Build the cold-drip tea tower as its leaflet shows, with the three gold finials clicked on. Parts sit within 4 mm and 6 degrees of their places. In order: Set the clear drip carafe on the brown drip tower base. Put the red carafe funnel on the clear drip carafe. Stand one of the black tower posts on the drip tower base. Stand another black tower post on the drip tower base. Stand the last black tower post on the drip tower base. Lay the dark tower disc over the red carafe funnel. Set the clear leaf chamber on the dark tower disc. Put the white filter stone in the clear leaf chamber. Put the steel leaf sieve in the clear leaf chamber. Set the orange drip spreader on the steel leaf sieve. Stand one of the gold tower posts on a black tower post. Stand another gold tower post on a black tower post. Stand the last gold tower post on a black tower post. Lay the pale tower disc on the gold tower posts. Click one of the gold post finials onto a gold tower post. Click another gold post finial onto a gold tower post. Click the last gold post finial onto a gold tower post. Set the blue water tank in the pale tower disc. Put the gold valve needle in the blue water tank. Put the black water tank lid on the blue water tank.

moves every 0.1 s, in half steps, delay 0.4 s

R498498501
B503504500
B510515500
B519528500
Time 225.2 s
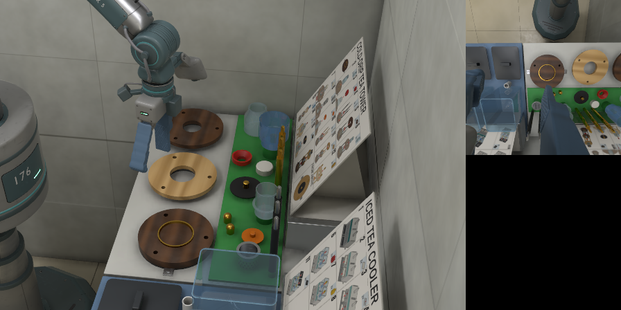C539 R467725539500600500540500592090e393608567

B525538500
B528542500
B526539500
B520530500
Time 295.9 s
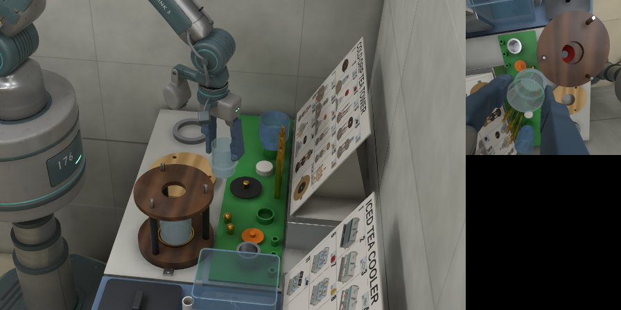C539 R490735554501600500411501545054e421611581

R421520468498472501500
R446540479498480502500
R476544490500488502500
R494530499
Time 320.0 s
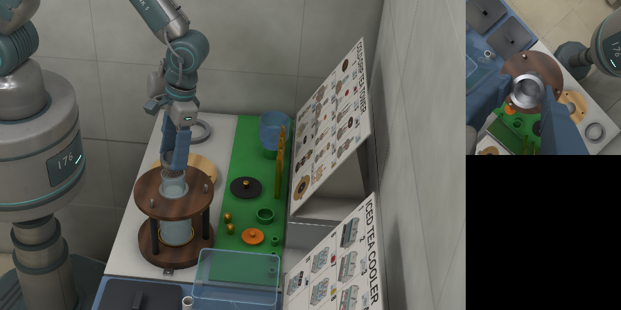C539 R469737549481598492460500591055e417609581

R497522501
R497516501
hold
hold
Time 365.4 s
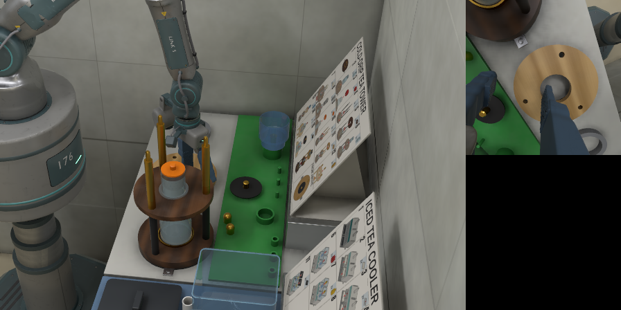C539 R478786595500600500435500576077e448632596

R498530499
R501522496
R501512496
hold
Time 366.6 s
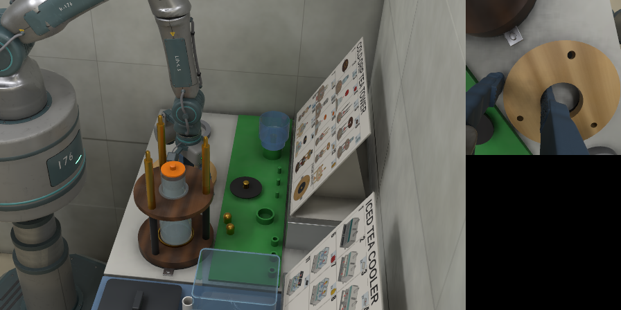C539 R478798594499600500435499576061e455642595

R497498500500500500490
hold
hold
R498498499
hold
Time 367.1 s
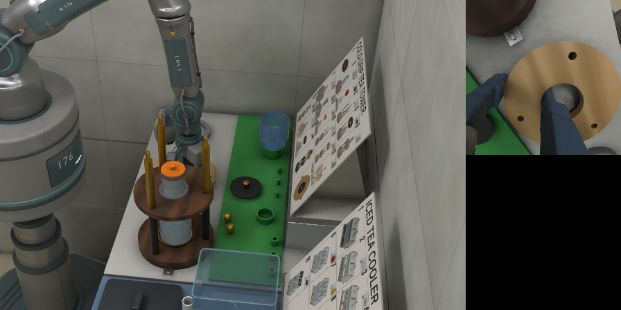C539 R478798594500600500435500576060e455642595

hold
R498474499
R498448499
R498420499
R498402499
R497390497
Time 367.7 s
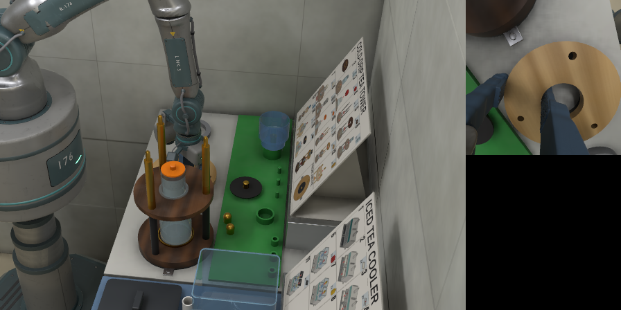C539 R478797594500600500435500576060e454640595

R498388496500498500500
R498388493
R499388492
R499388489
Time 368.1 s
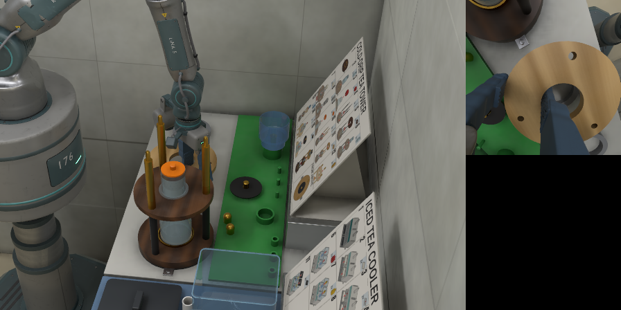C539 R478781594500600500435500576060e442625596

R500388484
R499390480500498500500
R499390477
R498392472
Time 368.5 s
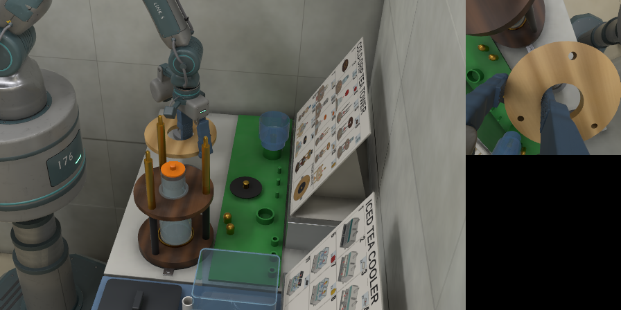C539 R478757593500600500434500575060e425611596

R500394465501498501500
R499398456
R499400448499498501500
R499408436
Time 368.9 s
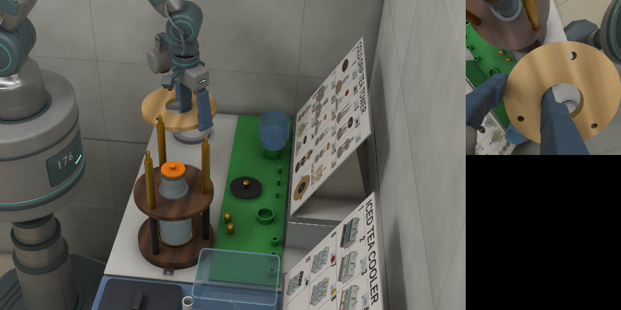C539 R478734588501600500433500574060e408602596

R499420425
R498438411500498500500
R498458402
R497486395
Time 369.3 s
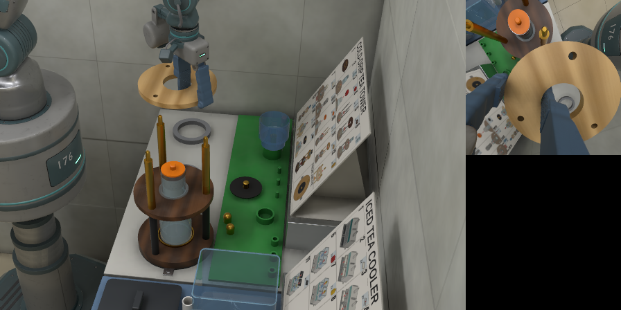C539 R478713579500600501432500573060e398599594

R497512395
R498540401
R498556415497498500500
R499560443
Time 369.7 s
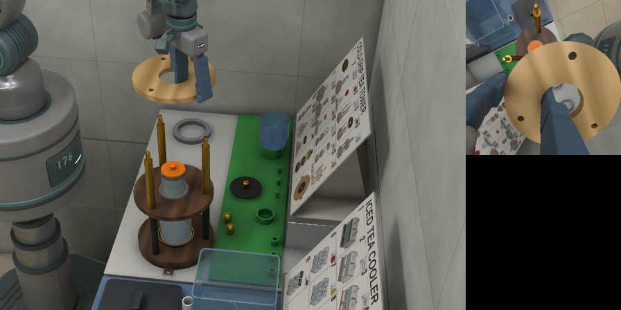C539 R478701559500600501431499573060e397599589

R498552470
R497532492
R497510500
hold
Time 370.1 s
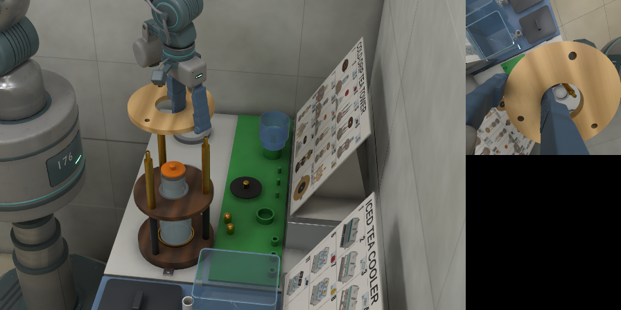C539 R477710540500600501431499572060e405603580

hold
hold
hold
hold
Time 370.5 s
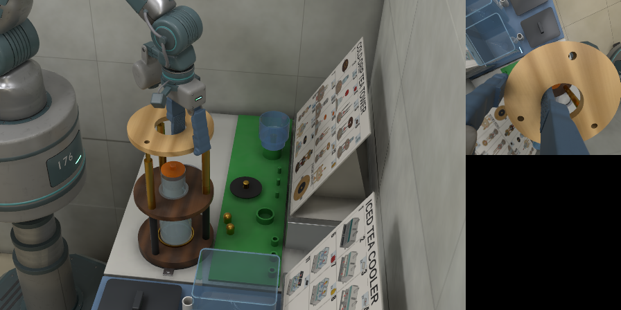C539 R477716537500600500431500572060e406604579

R499498504
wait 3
R499502501501500501500
R499508501
R497510500
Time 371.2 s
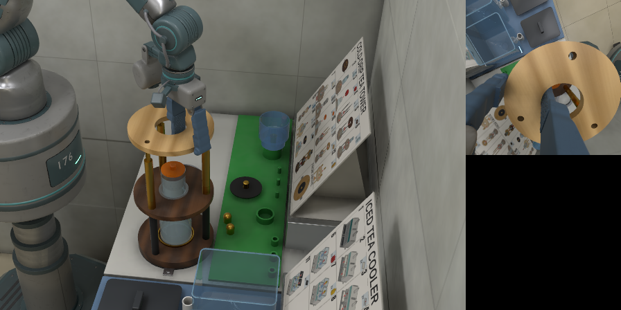C539 R477716537500600500431500572060e407604579

R497510500
R497510503
R499510501
R499506501
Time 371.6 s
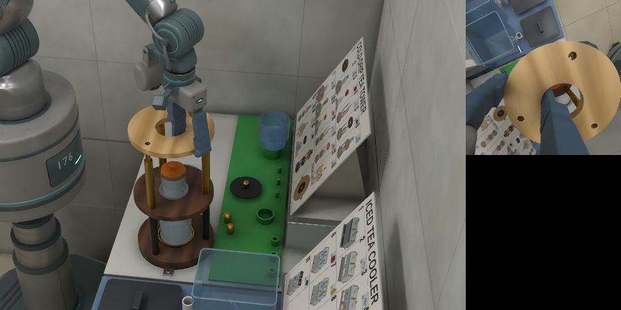C539 R478718537499600500431499572060e408605578

hold
hold
hold
hold
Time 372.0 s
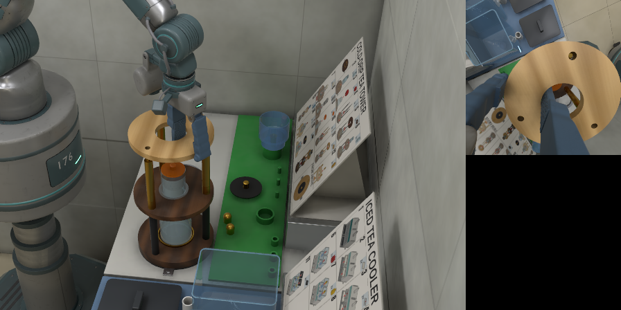C539 R477721537499600500431499572060e409605578

R499508501
R499520501
R499520501
R499512501
R497504503
hold
